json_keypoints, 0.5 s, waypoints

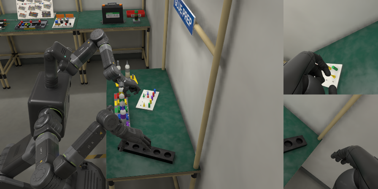R 450 -368 1022, 0 0 -100, 100 9 0, 96, tips 15 -12 123, 21 106 124, 4 106 125, -13 107 122, -28 104 102. L 475 129 934, 5 3 -100, -95 -32 -6, 10, tips 18 -29 106, 18 -65 108, 7 -43 74, -10 -41 66, -21 -39 59. Base. Camera 401 -1154 1898, 8 80 -60, 99 -10 0
{"right": {"points": [450.2, -368.3, 1142.3, 392.6, -373.7, 1022.2, 508.1, -363.1, 1022.3], "thumb": [15.0, -12.0, 123.1], "index": [21.1, 105.6, 124.2], "middle": [3.9, 106.3, 125.3], "ring": [-12.5, 106.7, 121.6], "little": [-28.1, 104.4, 102.2]}, "left": {"points": [469.1, 125.5, 1053.6, 461.0, 124.1, 932.9, 489.6, 133.7, 934.6], "thumb": [17.6, -28.9, 106.2], "index": [17.7, -65.0, 107.6], "middle": [6.5, -43.2, 73.7], "ring": [-9.8, -40.8, 66.4], "little": [-21.1, -39.0, 59.3]}, "base": [0.0, 0.0, 0.000]}

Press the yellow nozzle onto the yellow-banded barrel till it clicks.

{"right": {"points": [450.3, -368.5, 1142.2, 392.6, -374.0, 1022.1, 508.1, -363.3, 1022.2]}, "left": {"points": [546.8, 220.4, 974.6, 539.0, 210.3, 854.3, 558.0, 234.7, 855.0], "thumb": [17.8, -28.8, 106.0], "index": [17.9, -65.6, 107.6], "middle": [6.5, -43.3, 73.8], "little": [-20.8, -39.1, 59.5]}, "base": [0.0, -0.2, 0.000]}
